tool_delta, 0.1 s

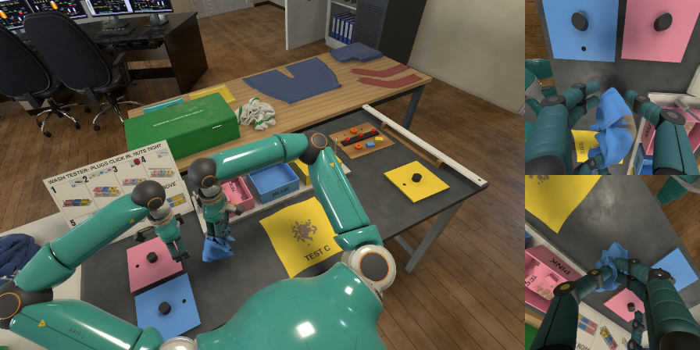R -173 659 434, 0 100 -1, -27 -1 -96, 1, tips 0 -9 143, 12 9 145, -12 9 145. L -301 680 394, 0 100 0, -43 0 90, 35, tips 0 27 145, 12 -25 147, -12 -26 146. Base. Camera 850, -6 71 70, 100 9 0

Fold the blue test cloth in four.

R496505503500499500499t500506497i500496499m500496499 L500500500t500500500i500500500m500500500
